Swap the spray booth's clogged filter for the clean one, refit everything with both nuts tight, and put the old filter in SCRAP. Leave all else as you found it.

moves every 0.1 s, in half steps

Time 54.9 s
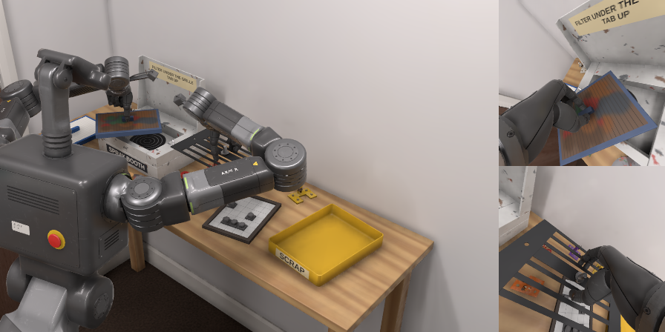C533 R482734629500600500567500575053t517512625i524580625m506580625r490543556l478541551e519696552 L403734684500600500525500403002t515466624i516444625m507455563r490457556l478458550e333709660

L482496489500464500500e503434497
L480494489500462500500e503438495
L480496489500462500500e510440492
L482496491500464500500e511442490
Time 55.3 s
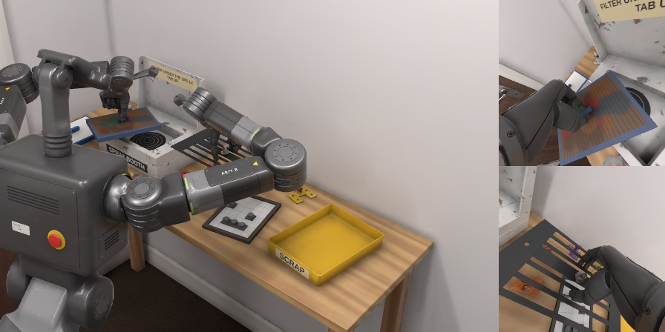C533 R482733629500600500567500575053t517512625i524580626m506580625r490543556l478541551e519696552 L400734682500600501550501413002t515466624i516444625m507455563r490457556l478458550e334695659

Rt500523496 L482496489500464500500e509450490
L480496489500464500500e511458490
L480494489500464500500e513458489
Re500496500 L480496491498462500500e513462489
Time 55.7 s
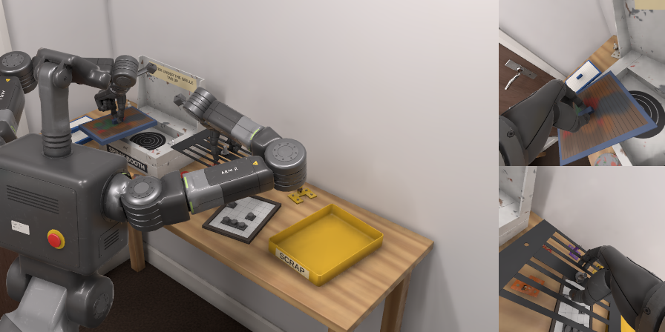C533 R482733629500600500567500575053t516512624i524580625m506580625r490543556l478541551e519695552 L396733680500600501571501429002t515466624i516444625m507455563r490457556l478458550e335686656

L482496489498462500500e511464488
Re501508504 L482500489500464502500e515472491
L482492491500464500500e511468488
L482498489500464500500e511476490
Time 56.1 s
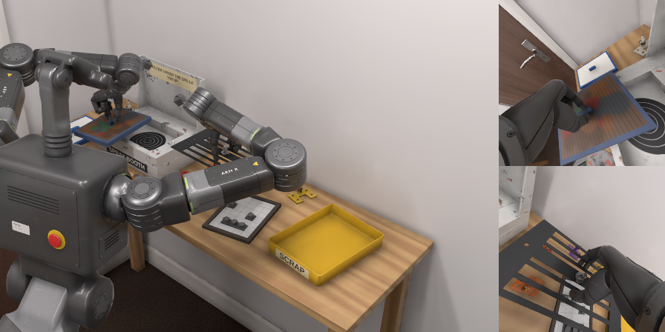C533 R482733629500600500567500575053t516512624i524580625m506580625r490543556l478541551e519696552 L392733678500600500587500451002t515466624i516444625m507455563r490457556l478458550e338679654

L484496492500470500500e508480492
L487498493500478500500e507490496
L493496496500488500500e501492496
hold
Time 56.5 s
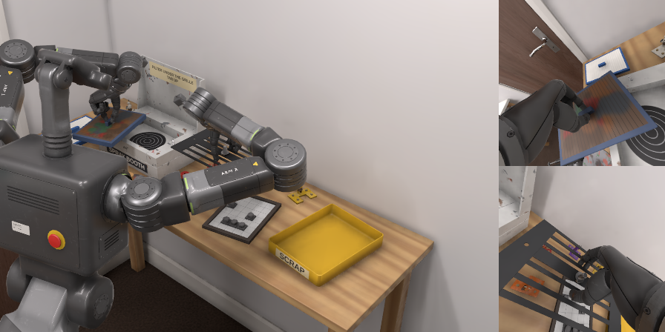C533 R482734629500600500567500575053t516512624i524580626m506580625r490543556l478541551e519696552 L391733677500600500593500463002t515466624i516444625m507455563r490457556l478458550e339676653

hold
hold
hold
B499496497
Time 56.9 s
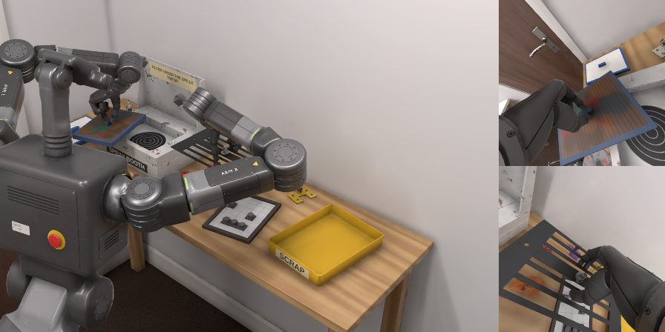C533 R482733629500600500567500575053t516512624i524580625m506580625r490543556l478541551e519696552 L391733677500600500593500463002t515466624i516444625m507455563r490457556l478458550e339675653

B496487490
B493477483
B490468476
B487459469
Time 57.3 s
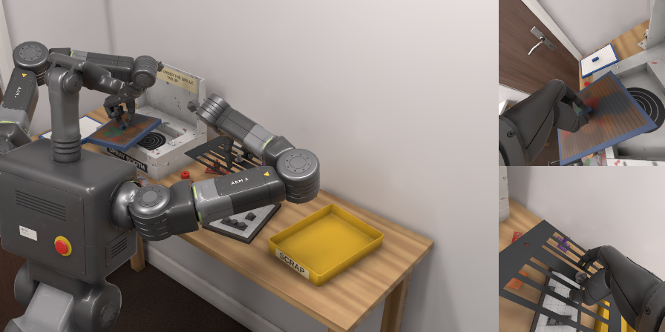C533 R495733616500600500571500571053t516512624i524580625m506580625r490543556l478541551e526696540 L406733669500600500591500458002t515466624i516444625m507455563r490457556l478458550e351675649

B484452463
Rt499522496 B482446458
Lt503488497i502511496 B481442455
B480438452
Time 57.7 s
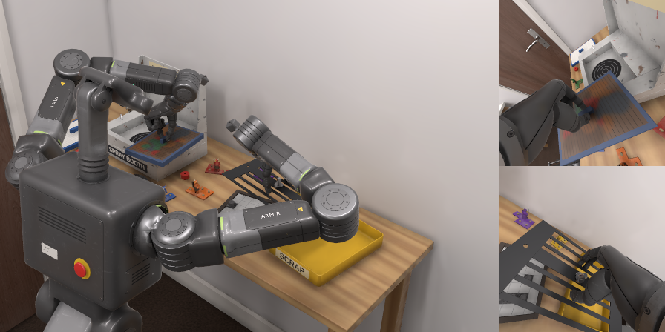C533 R522733584500600500579500561053t515512624i524580626m506580625r490543556l478541551e542696506 L441733648500600500584500446002t516466624i516444625m507455563r490457556l478458550e381675635

B479437451
B478437451
Rt502523497 B479438452
B480440454
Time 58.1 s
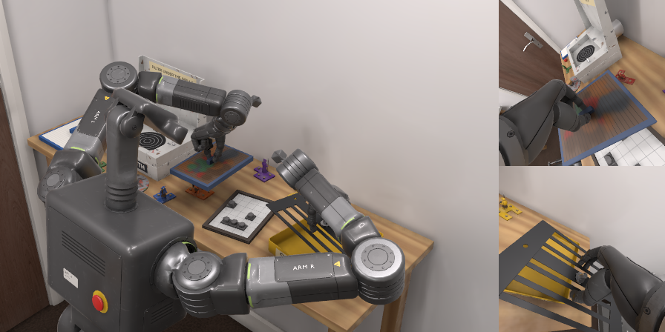C533 R547733543500600501587500549053t515512624i524580626m506580625r490543556l478541551e555696464 L476733618499600500576501435002t516466624i516444626m507455563r490457556l478458550e415675615

B481443456
B483449460
Lt501488496 B486457466
B489464473
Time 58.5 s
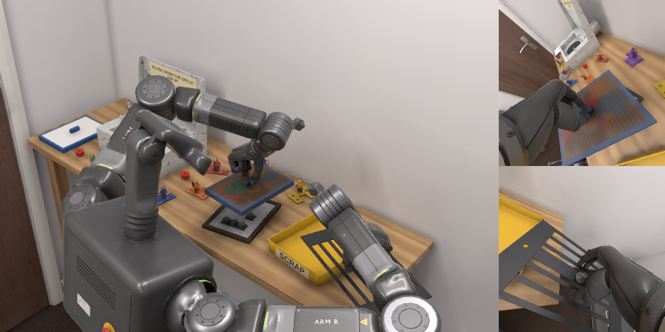C533 R562734509500600501592500539053t515512625i524580626m506580625r490543556l478541551e562696427 L500733591499600501568501426002t516466624i516444626m507455563r490457556l478458550e441676594

B491473479
B494483486
B498492494
hold
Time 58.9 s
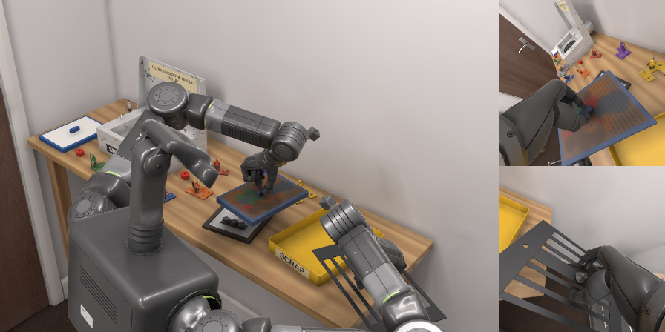C533 R566733498500600501594500535053t515512625i524580626m506580625r490543556l478541551e563696414 L507733583499600501565501424002t516466624i516444626m507455563r490457556l478458550e449676586

hold
hold
hold
Rt503523496
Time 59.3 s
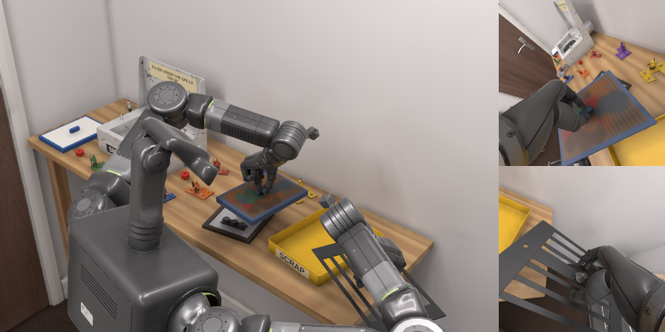C533 R566734499500600500594500535053t515512625i524580626m506580625r490543556l478541551e563696414 L507733584500600500565500424002t516466624i516444626m507455563r490457556l478458550e449676586

hold
hold
hold
L514504495e515496489
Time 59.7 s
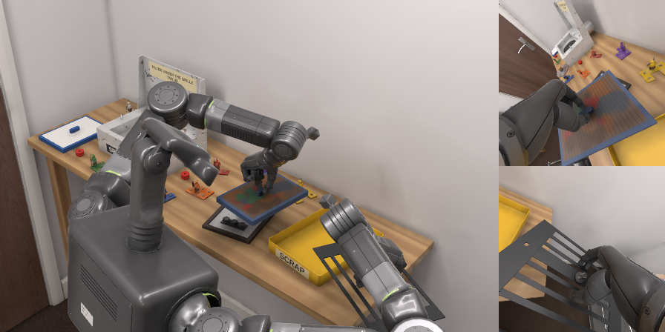C533 R566734499500600500593500535053t517512624i524580626m506580625r490543556l478541551e563696414 L507733584500600500565500424002t516466624i516444626m507455563r490457556l478458550e450676586

L534512490e536498478
L556520483
L571528479
L583532476
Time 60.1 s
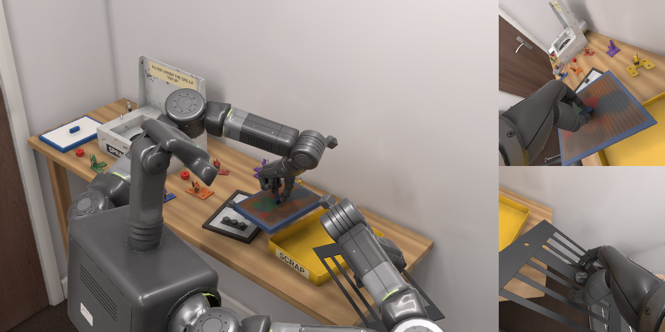C533 R566734499500600500593500535053t517512624i524580626m506580625r490543556l478541551e563696414 L520738580499600500565501424002t516466624i516444626m507455563r490457556l478458550e460677580

L587532475
Rt500523497i498489499 L586532477
L585532476
L578530477
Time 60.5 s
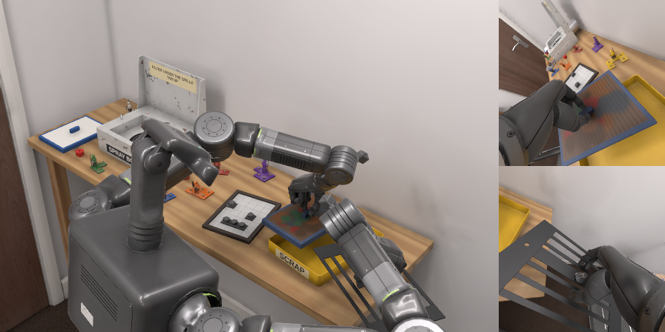C533 R566734499500600500594500535053t516512625i523580626m506580625r490543556l478541551e563696414 L539746575499600500565501424002t516466624i516444626m507455563r490457556l478458550e477686568

L569526480
L551518486e545550445
L533512492e530546462
L513504499
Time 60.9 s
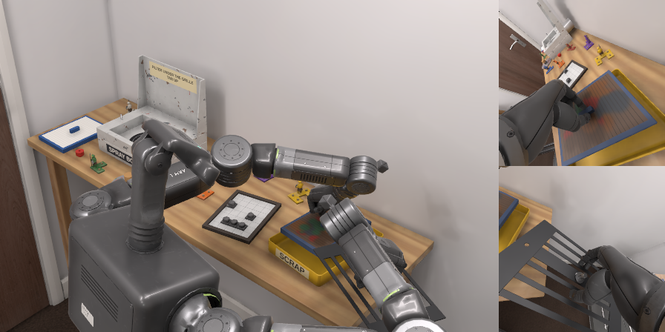C533 R566734499500600500593500535053t516512625i523580626m506580625r490543556l478541551e563696414 L549750572499600500565501424002t516466624i516444626m507455563r490457556l478458550e487696557

L502500500500500498500
hold
hold
hold
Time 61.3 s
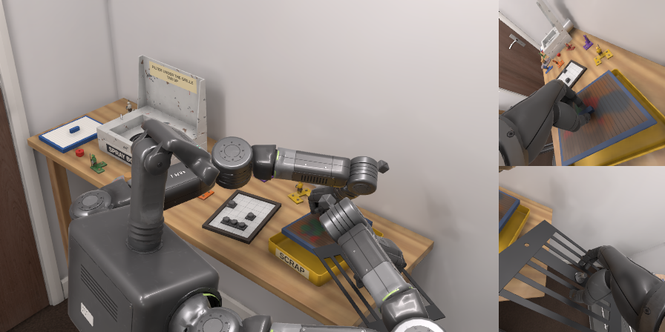C533 R566733499500600500593500536053t516512625i523580626m506580625r490543556l478541551e563696414 L549750572500600500565500424002t516466624i516444626m507455563r490457556l478458550e487696556

L497516497
L497534495e504534501
L497548497
Rt500523496i500489498 L498546500
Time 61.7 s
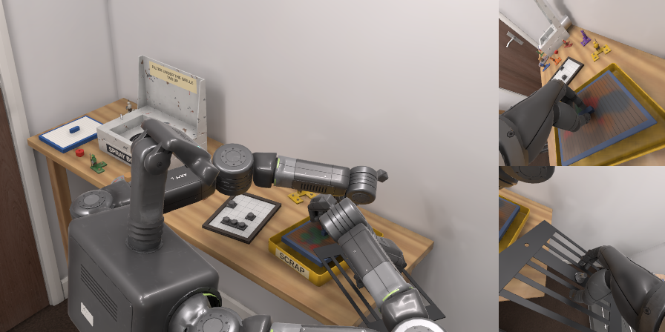C533 R566734499500600500593500535053t516512625i523580626m506580625r490543556l478541551e563696414 L549757572500600500565500424002t516466624i516444626m507455563r490457556l478458550e488701557

L498536500
L496524499t500488496
L496518501
L496516501e502522500
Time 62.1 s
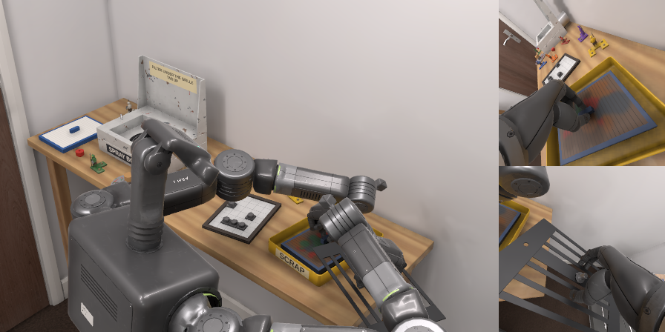C533 R566734499500600500593500535053t515512625i524580625m506580625r490543556l478541551e563696414 L549763572500600500565500424001t515466624i516444626m507455563r490457556l478458550e488705557

hold
hold
hold
L496500499
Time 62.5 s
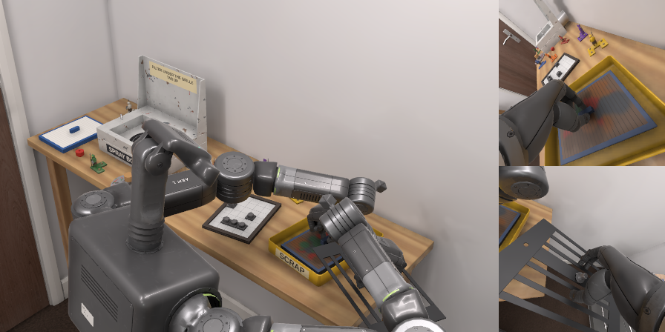C533 R566734499500600500593500535053t515512625i524580625m506580625r490543556l478541551e563696414 L549764572500600500566500424001t515466624i516444626m507455563r490457556l478458550e488707557

Lt501491497i501509497
Lt500497499i500503499
L498502500t500501500i500499500
L498500500t500501500i500499500
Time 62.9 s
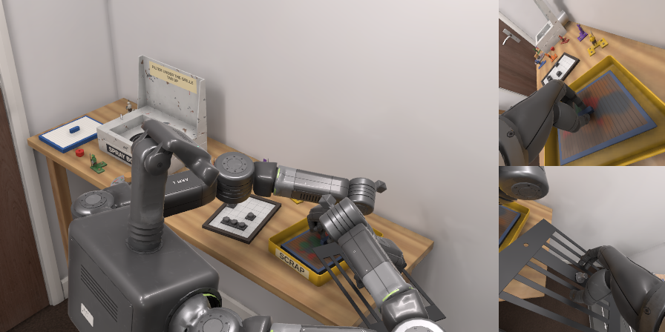C533 R566734499500600500593500535053t515512625i524580625m506580625r490543556l478541551e563696414 L549764572500600500565500424004t515467624i516443626m507455563r490457556l478458550e488707557

Lt500502500i500498500
L496496501t500502500i500498500
Lt500505500i499493500m500500502r500501501l500501501
Lt500510500i499488500r500501502l501503503
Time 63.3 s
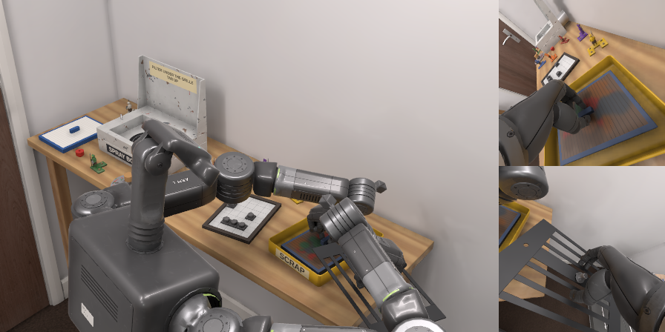C533 R566734499500600500593500535053t515512625i524580625m506580625r490543556l478541551e563696414 L549764572500600500565500424010t515471624i516438626m507455564r490458556l478459551e488707557

Lt500511500i499487500m500501507r500502506l500501504
L498488500t500506500m500501504r500501504l500501503
L498478500m499501507r500501507l501501505
L496472499m499500505l501501504
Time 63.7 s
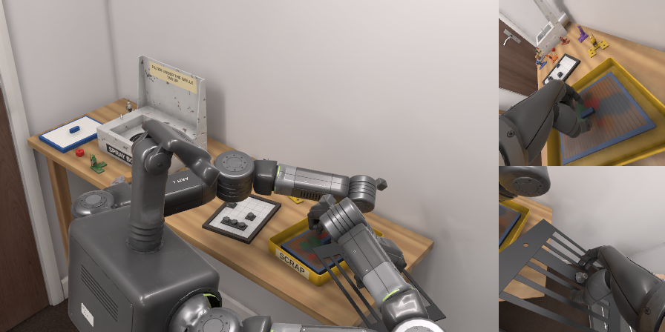C533 R566734499500600500593500536053t515512625i524580625m506580625r490543556l478541551e563696414 L549762572500600500565500424023t515479624i515427626m506457571r490459564l479461557e488706557

L494466500m500500504r500501503l501500504
L491444504m500500502r500500501
L484426506r500500501l500500501e489450510
L454426519e464428543
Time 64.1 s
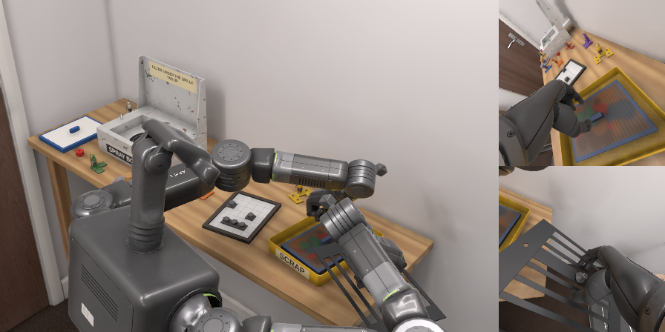C533 R566733499500600500593500536053t515512625i524580625m506580625r490543556l478541551e563696414 L547750572500600500565500424023t515479624i515426626m506457574r490460566l479461559e486700559

L421438536e435428576
L402448545e419432584
Rt502523496 L400452545e414428569
L405454542e416422547
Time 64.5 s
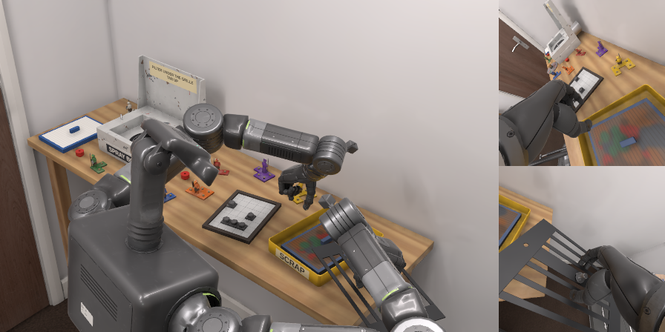C533 R565734499500600500593500536053t515512625i524580625m506580625r490543556l478541551e563696414 L528739581500600501565500424023t515479624i515426626m506457574r490460566l479461559e471684575

L412456537e425422528
R499496498 L431466528e437434513
L454480519e462458503
L477486511e480476499
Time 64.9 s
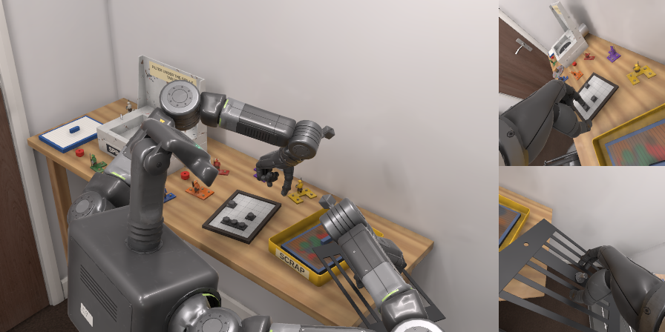C533 R566733499500600500594500535053t515512625i524580625m506580625r490543556l478541551e563696414 L516733586500600500565500424023t515479624i515426626m506457574r490460566l479461559e457671578

hold
L496500501
hold
hold
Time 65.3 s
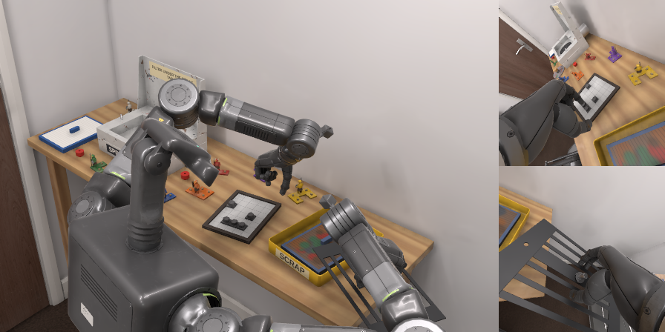C533 R566734499500600500593500535053t515512625i524580625m506580625r490543556l478541551e563696414 L516733587500600500565500424023t515479624i515426626m506457574r490460566l479461559e456670578

B501505504
B504514510
B507525518
B509534526
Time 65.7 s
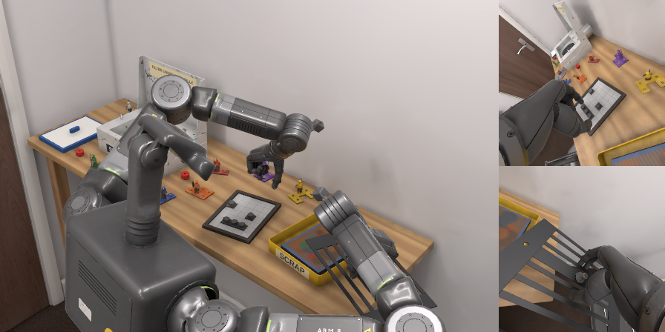C533 R562734510500600501592500539053t515512625i524580625m506580625r490543556l478541551e562696423 L508733596499600501568501427023t515479624i515426626m506457574r490460566l479461559e451670584

B511543533
B513551538
B514557542
B515562546
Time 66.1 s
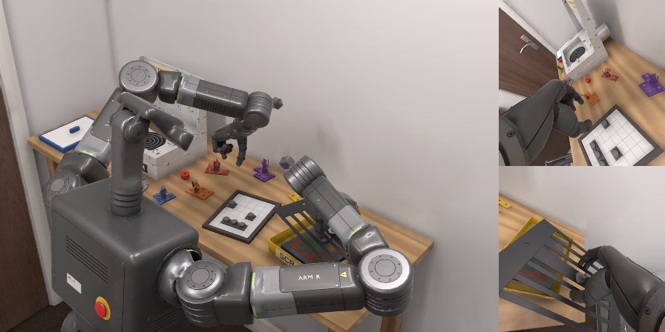C533 R546734546500600500587500550053t515512625i524580625m506580625r490543556l478541551e557696456 L482734625500600500576500436023t515479624i515426626m506457574r490460566l479461559e428670604

B515564548
B516566549
B516566550
B515565549
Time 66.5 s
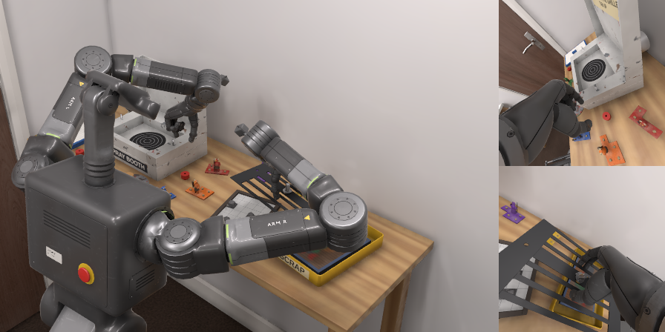C533 R520734587500600500579500562053t515512625i524580625m506580625r490543556l478541551e545696499 L446734656500600500585500447023t515479624i515426626m506457574r490460566l479461559e396670627

B514562546
B514556542
B513550538
B511543532
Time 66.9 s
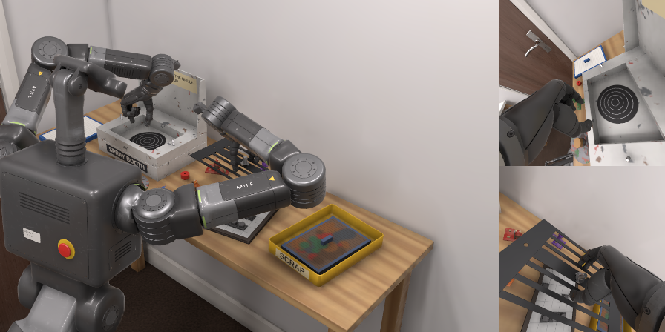C533 R493733618500600500570500571053t515512625i524580625m506580625r490543556l478541551e529696535 L411734677500600500591500458023t515479624i515426626m506457574r490460566l479461559e364670643

B509534525
B506524518
B504514511
hold
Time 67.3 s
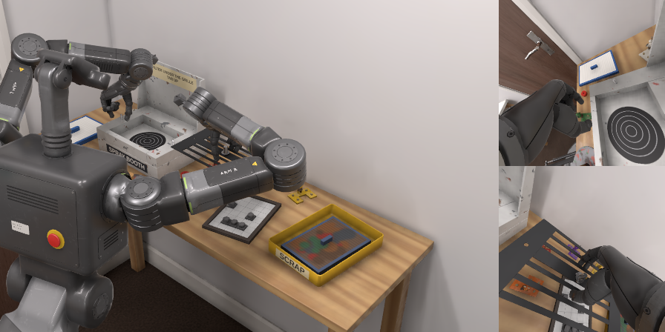C533 R482733629500600500567500574053t516512625i524580625m506580625r490543556l478541551e519696551 L398734684500600500593500463023t515479624i515426626m506457574r490460566l479461559e349670649

hold
hold
L498498500
hold
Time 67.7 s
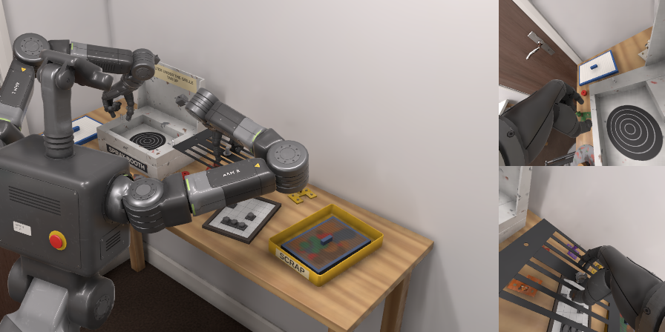C533 R483734628500600500567500574053t516512625i524580625m506580625r490543556l478541551e520696551 L399733683500600500593500463023t515479624i515426626m506457574r490460566l479461559e350670649

hold
hold
hold
L483500510500502500500
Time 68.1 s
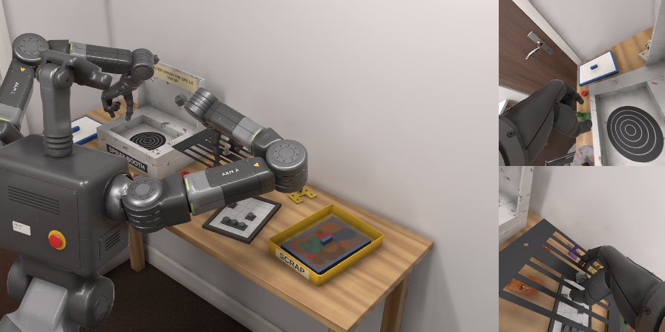C533 R483734628500600500567500574053t516512625i524580625m506580625r490543556l478541551e519696551 L398733684500600500593500462023t515479624i515426626m506457574r490460566l479461559e350670649

L465504524500506500500
L443510539500510500500
L429514550500514500500
L422514556500516498500e434510506
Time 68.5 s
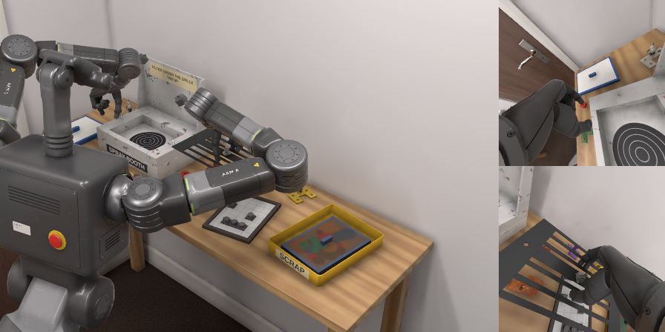C533 R483734628500600500567500574053t516512625i524580625m506580625r490543556l478541551e519696551 L386736693500600500589500455023t515479624i515426626m506457574r490460566l479461559e340671651

L419514560500516498500e435512504
L419512560500514500500e438512501
L419514560500514500500e440516499
L419514558502516500500
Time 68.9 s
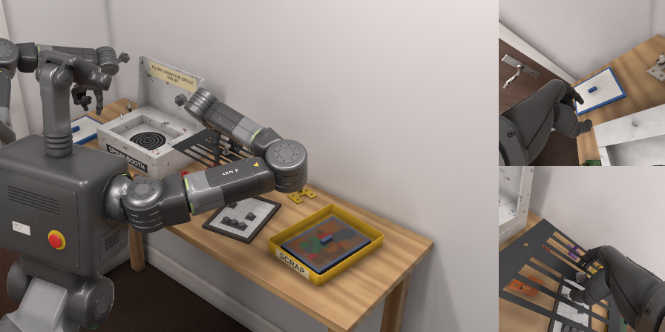C533 R483734628500600500567500574053t516512625i524580625m506580625r490543556l478541551e519696551 L370739706500600499584499446023t515479624i515426626m506457574r490460566l479461559e327674651

L419516560502516500500e435538502
L419514560502516500500e439544503
L422520556500514500500e444550502
L437534546500512498500
